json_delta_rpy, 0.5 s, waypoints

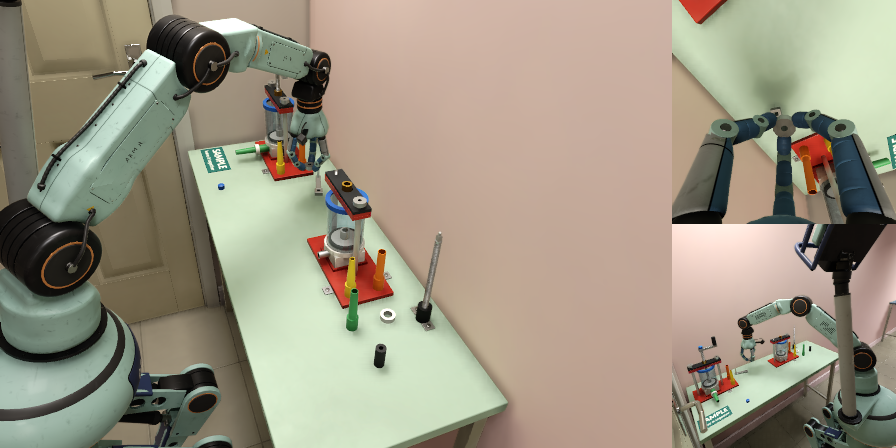R 508 329 113, 1 0 -100, -49 87 0, 21, tips 0 -18 146, 16 9 146, -16 9 146. Base. Camera 158 -691 741, 31 73 -60, 93 -36 3

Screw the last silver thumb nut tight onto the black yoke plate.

{"arm": {"position": {"x": -3.0, "y": -121.9, "z": 90.7}, "rotation": {"roll": -0.7, "pitch": 0.2, "yaw": 35.8}, "grip": 0.04, "thumb": {"thumb_x": 0.0, "thumb_y": 9.4, "thumb_z": -3.9}, "index": {"index_x": -12.1, "index_y": -7.1, "index_z": -6.2}, "middle": {"middle_x": 12.1, "middle_y": -7.0, "middle_z": -6.2}}}
